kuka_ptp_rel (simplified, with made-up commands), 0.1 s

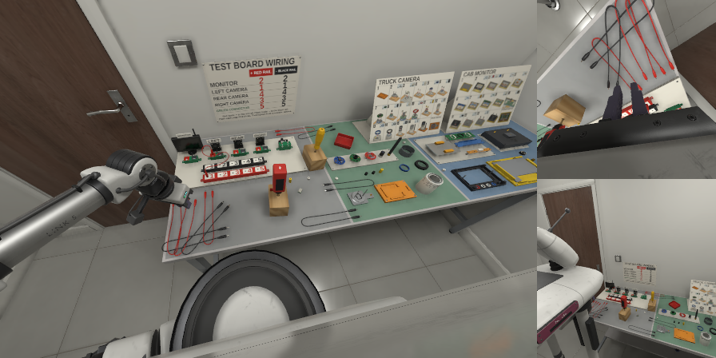R joints -101 108 93 132 -100 -64 -7, 575 185 160, 19 -7 -98, 40 92 1, 16. Torso joints 671. Base. Head -11 52. Camera 243 -15 655, 60 -12 -79, -20 -98 0

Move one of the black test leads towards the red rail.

PTP_REL {A1 -2.81, A2 0.34, A3 0.35, A4 1.51, A5 -0.62, A6 -1.33, A7 5.97}
